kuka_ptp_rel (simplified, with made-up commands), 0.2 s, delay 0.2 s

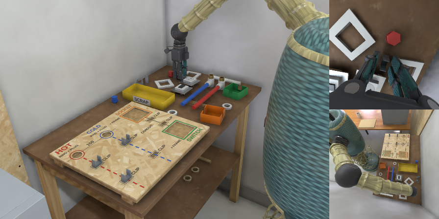R joints 123 34 6 76 -32 -48 1, 827 -562 36, 0 -1 -100, -9 -100 1, 34. Torso joints 615. Base. Camera 10 809 739, 48 -72 -50, -84 -54 -3

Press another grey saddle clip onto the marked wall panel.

PTP_REL {A1 -0.06, A2 -0.01, A3 0.03, A4 -0.07, A5 0.02, A6 -0.04, A7 -0.01}
